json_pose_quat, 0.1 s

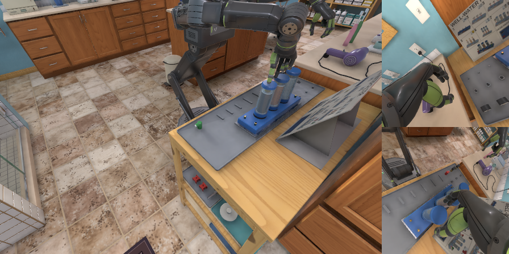R 567 -191 1020, 7 -19 -98, -31 93 -20, 72, tips 15 3 125, 24 90 125, 6 90 125, -10 41 66, -21 40 59. L 496 321 1048, 4 0 -100, -100 0 -4, 41, tips 15 -19 124, 23 -74 126, 6 -75 126, -10 -40 66, -22 -39 60. Base. Camera 863 -825 1379, -57 43 -70, 63 77 -3
{"right": {"position": [0.567, -0.191, 1.020], "rotation": [0.018, -0.160, 0.982, -0.100], "gripper": 0.072, "thumb": [0.015, 0.003, 0.125], "index": [0.024, 0.090, 0.125], "middle": [0.006, 0.090, 0.125], "ring": [-0.010, 0.041, 0.066], "little": [-0.021, 0.040, 0.059]}, "left": {"position": [0.496, 0.321, 1.048], "rotation": [0.013, -0.705, 0.709, -0.015], "gripper": 0.041, "thumb": [0.015, -0.019, 0.124], "index": [0.023, -0.074, 0.126], "middle": [0.006, -0.075, 0.126], "ring": [-0.010, -0.040, 0.066], "little": [-0.022, -0.039, 0.060]}, "base": [0.000, 0.000, 0.000]}

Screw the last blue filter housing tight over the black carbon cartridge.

{"right": {"position": [0.565, -0.191, 1.020], "rotation": [0.041, -0.391, 0.914, -0.097], "ring": [-0.010, 0.040, 0.067]}, "left": {"rotation": [0.013, -0.705, 0.709, -0.016], "index": [0.024, -0.075, 0.126], "little": [-0.021, -0.039, 0.059]}}
